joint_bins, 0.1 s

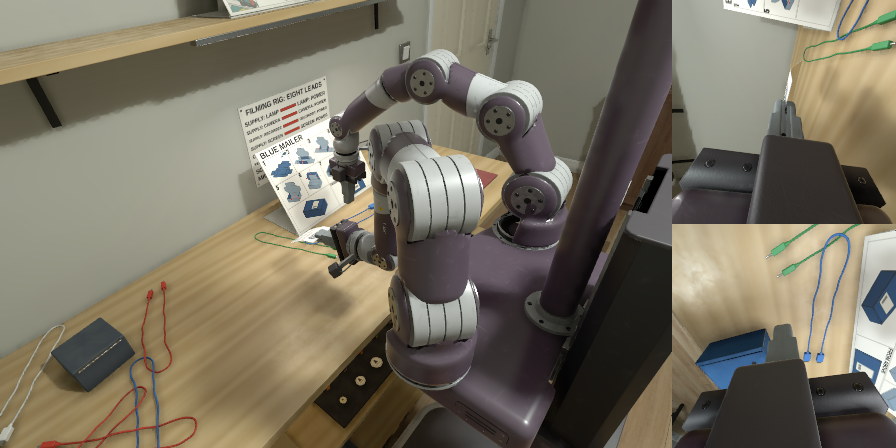R joints -5 29 32 67 0 51 -86, 533 -150 174, 3 0 -100, 100 1 3, 0. L joints -40 9 74 90 41 -69 -95, 473 21 171, 97 -1 -26, -26 0 -97, 0. Torso joints 727. Base. Camera -110 514 751, 59 -55 -58, -73 -68 -9

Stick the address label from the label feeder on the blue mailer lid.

128 127 128 129 128 127 127 0 127 128 128 128 129 128 128 0 128 126 124 128
